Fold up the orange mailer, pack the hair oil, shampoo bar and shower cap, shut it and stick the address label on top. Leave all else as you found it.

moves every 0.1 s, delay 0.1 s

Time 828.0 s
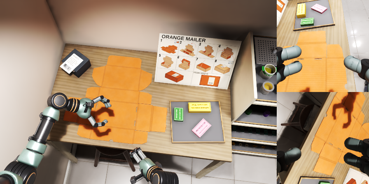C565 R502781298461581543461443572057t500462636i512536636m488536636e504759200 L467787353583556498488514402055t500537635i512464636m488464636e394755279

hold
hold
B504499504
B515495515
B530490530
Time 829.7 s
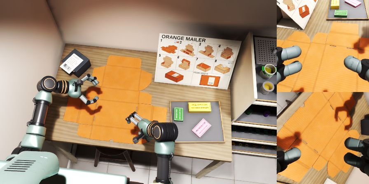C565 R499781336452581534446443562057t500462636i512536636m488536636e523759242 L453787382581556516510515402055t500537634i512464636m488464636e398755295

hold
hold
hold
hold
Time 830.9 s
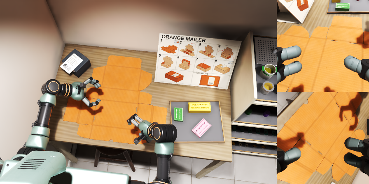C565 R499793337452581534446443562057t500462636i512536636m488536636e522769242 L454799384581556516509514401055t500537634i512464636m488464636e398765295

R500520499e500521501 L500520499e500520501
R499519499e500521501 L500519499e500521501
R499520499e499521501 L500520499e500520501
R500519499e500521501 L500519499e500520501
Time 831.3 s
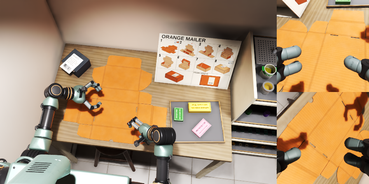C565 R499803337452581534446443562057t500462636i512536636m488536636e523778242 L454808384581556516509514401055t500537634i512464636m488464636e398774295

R500519499e501521501 L499519499e500520501
R500516499e501521503 L500515499e500521501
R500509499e501517503 L500509499e500516501
hold
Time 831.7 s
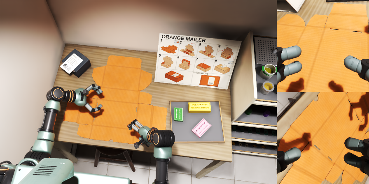C565 R499811337452581534446443562057t500462636i512536636m488536636e523787242 L454817384581556516509514401055t500537634i512464636m488464636e398783295

hold
hold
hold
hold
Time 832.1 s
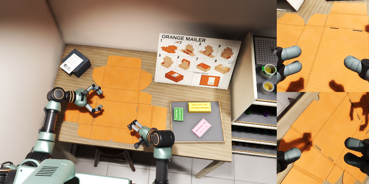C565 R499811337452581534446443562057t500462636i512536636m488536636e523789242 L454817384581556516509514401055t500537634i512464636m488464636e398785295

L507511507500500499500
R499501499 L517524514500499499500
R498507500 L526534516500499499500
R496513501 L530539513
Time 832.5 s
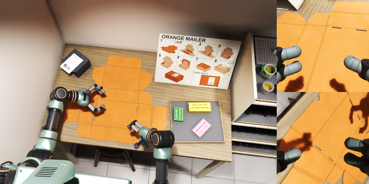C565 R499812337452581534446443562057t500462636i512536636m488536636e523789242 L457822387582555516510514401055t500537634i512464636m488464636e401783299

R493520501500501501500 L530537507501500501500
R490525500 L528533502501501502500
R487529498 L519529498
R486531497 L509525498
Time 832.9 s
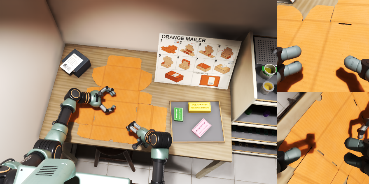C565 R496820338452581534447442562057t500462636i512536636m488536636e517789241 L470838391582556516509514401055t500537634i512464636m488464636e409777308

R486529495 L502517498
R487524495 L500509498
R489520495 L499507496
R492515496500499499500 L498508496t500501501
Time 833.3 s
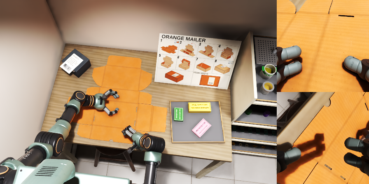C565 R490832337452581534447442562057t500462636i512536636m488536636e508788238 L473846391582556516509515401055t500537634i512464636m488464636e411773314

R496508499 L498508497t500502502
R498503501
R500500501 Lt500503503
L498508497
